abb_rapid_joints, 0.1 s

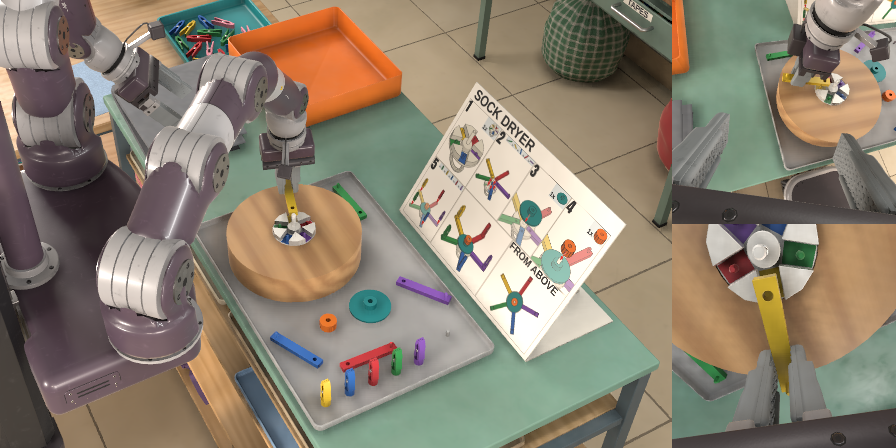R joints -43 67 6 64 5 38 -32, 451 190 961, 4 11 -99, -95 32 0, 15. L joints 59 -9 42 134 84 43 19, 297 288 1133, 63 -27 -73, -39 -92 0, 94. Torso joints 859. Base. Camera -159 -1072 2247, 35 62 -71, 87 -49 1
T_ROB_R: MoveAbsJ [-42.9,67.5,5.5,63.6,4.7,37.6,-32.2], vmax, fine, tool0;
T_ROB_R: g_MoveTo 14.7;
T_ROB_L: MoveAbsJ [58.7,-9.1,42.1,134.3,84.3,42.7,18.8], vmax, fine, tool0;
T_ROB_L: g_MoveTo 94.0;
Set_torso [858.9];
Set_base [0.0,0.0,0.0];

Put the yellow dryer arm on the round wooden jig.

T_ROB_R: MoveAbsJ [-43.1,67.6,5.7,63.7,4.7,37.1,-32.0], vmax, fine, tool0;
T_ROB_R: g_MoveTo 0.2;
Set_base [-0.1,-0.1,0.0];
